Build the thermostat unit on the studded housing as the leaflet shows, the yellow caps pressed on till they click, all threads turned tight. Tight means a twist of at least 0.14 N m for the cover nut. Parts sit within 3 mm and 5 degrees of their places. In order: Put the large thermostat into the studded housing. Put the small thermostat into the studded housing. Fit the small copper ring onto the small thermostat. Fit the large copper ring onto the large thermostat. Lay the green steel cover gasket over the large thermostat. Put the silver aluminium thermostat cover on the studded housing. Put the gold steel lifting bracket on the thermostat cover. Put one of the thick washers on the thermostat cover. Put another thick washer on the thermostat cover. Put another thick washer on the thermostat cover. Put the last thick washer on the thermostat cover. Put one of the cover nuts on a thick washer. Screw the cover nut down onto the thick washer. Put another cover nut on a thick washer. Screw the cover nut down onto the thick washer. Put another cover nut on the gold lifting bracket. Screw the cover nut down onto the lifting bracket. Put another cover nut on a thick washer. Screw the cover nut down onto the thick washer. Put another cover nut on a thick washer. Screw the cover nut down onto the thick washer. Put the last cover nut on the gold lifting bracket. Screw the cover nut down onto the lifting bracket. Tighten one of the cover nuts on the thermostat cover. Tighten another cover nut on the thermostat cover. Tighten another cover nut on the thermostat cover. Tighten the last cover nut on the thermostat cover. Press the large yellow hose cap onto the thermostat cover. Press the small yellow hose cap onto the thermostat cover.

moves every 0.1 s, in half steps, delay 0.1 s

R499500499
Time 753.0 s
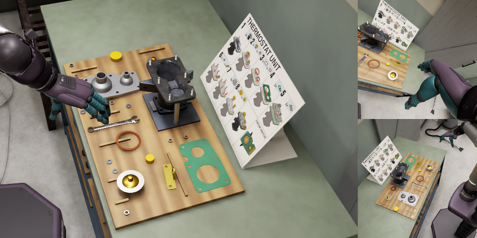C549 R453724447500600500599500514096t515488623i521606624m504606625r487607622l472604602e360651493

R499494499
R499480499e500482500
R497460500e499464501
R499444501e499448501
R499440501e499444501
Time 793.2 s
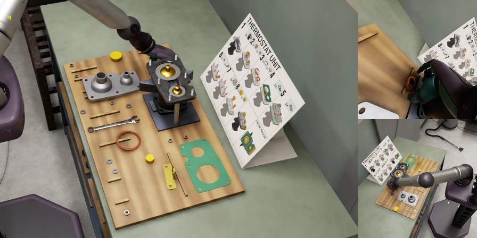C549 R503811572509597477594499534042t515508625i516586626m506543574r490540566l479539559e412698560

Rt500509500i500493500r500500497l500500497
Rt500498500i500501500m500500501r500500501l500500501
Rm500500503
Rr500500502l500500502
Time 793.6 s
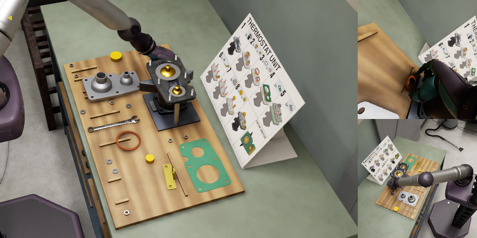C549 R503812572508597477594500534039t515510625i516584626m506543574r490540565l479539559e413698559

Rr500500501
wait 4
R500498497
hold
hold
R501512493501500499500
R501524490
R502532489
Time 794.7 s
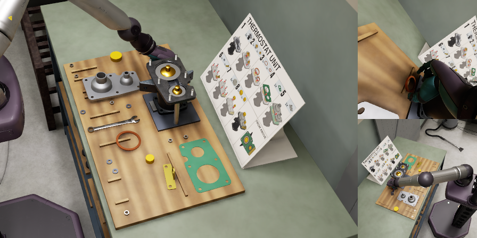C549 R504813571509597477594500534042t516508625i516586626m506543574r490540566l479539559e414699560

R503528491501500499500
R501520493
hold
hold
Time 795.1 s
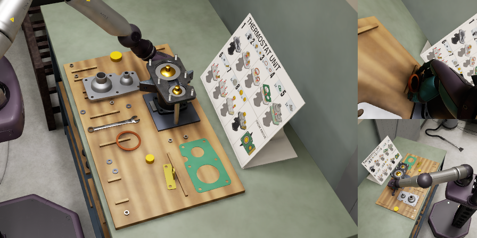C549 R504817570509597478594499534042t515507625i516586626m506543574r490540566l479539559e415702560

Rt500504500i500495500
Rt500510500i500489500
hold
Rt500510500i499495500
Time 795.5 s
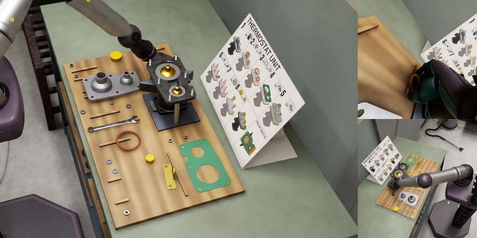C549 R504817570509597478594499534036t514510625i515577626m506543574r490540566l479539559e415702560

Rt501509500i500497500
Rt501501499i500495499m500500499r500500499
Rt501504499i500492499m500500497r500500497l501500498
hold
Rt501506500i501493499m500500497r500500497l501500497
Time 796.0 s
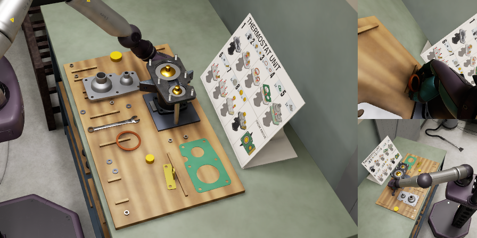C549 R504817570509597478594499534033t514511624i515574625m506543573r490540564l479539558e415702560

R498500496t501507500m500500497r500500497
Rm500500497l500500498
Rm500500497r500501498l500501498
hold
hold
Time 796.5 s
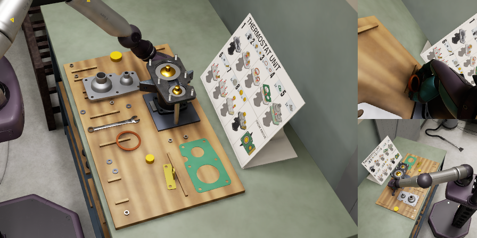C549 R504817570509597478594499534032t515511624i515573625m506543568r490540561l479540555e415702560

R500496497m500501499r500501498l500501499
R500492497
R499484499
R496476502
R493464507
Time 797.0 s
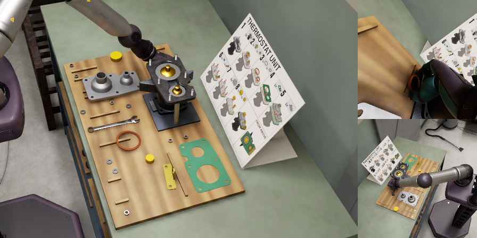C549 R504816570509597478594499534032t515512624i515573625m506544567r490541559l478541554e414701560

R492452514
R489436526503500500500
R485420533506500503500
R487398529510500504500
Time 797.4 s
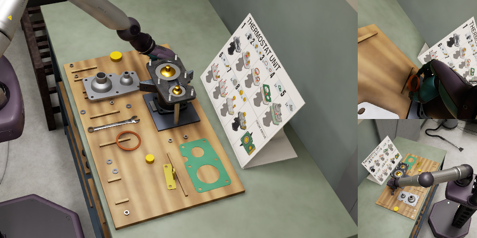C549 R503808573509597479594498534032t515512624i515573625m506544567r490541559l478541554e411694559

R489378520511500505500
R495358509514500505500
R498346496516498507500
R507348463517498508500
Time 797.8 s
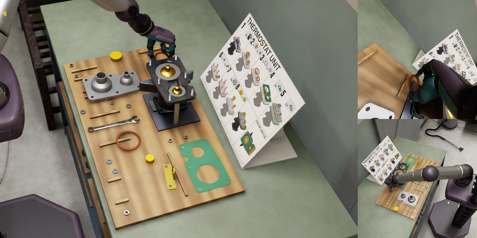C549 R501791577507598484594499534032t515512624i515573625m506544567r490541559l478541554e409681553

R516364430519498509500
R529404387519500509500
R534444359517500508500
R539476342511500505500
